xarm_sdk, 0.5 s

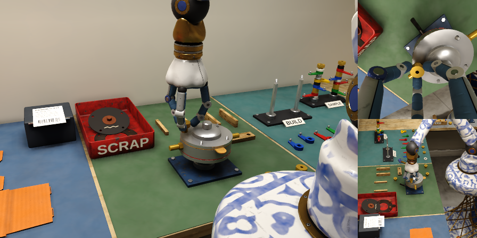R 468 -7 120, 0 0 -100, -98 -19 0, 22, tips 0 -19 147, 17 10 147, -16 9 147. Base. Camera -65 379 429, 75 -52 -42, -56 -83 3
arm.set_servo_cartesian([467.5, -6.6, 120.3, -179.8, 0.1, -79.1])
arm.set_gripper_position(134)
arm.move_thumb(0.0, -19.3, 146.6)
arm.move_index(16.9, 9.8, 146.7)
arm.move_middle(-16.2, 9.2, 147.3)
base.move(0.0, 0.0, 0.0)

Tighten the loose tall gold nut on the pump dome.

arm.set_servo_cartesian([467.5, -6.5, 120.3, -180.3, 0.0, -121.2])
arm.set_gripper_position(28)
arm.move_thumb(0.0, -9.3, 140.8)
arm.move_index(3.7, 2.6, 138.9)
arm.move_middle(-1.9, 0.7, 138.4)
base.move(-0.1, -0.1, 0.0)
